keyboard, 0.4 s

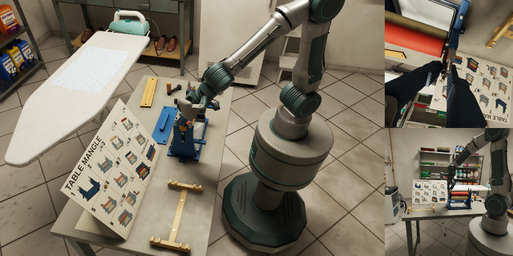R -27 704 743, -50 86 10, -20 -1 -98, 17. Base. Camera 919, 1 71 71, 100 -2 0

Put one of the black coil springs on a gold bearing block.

> a1 f6 s2 x17
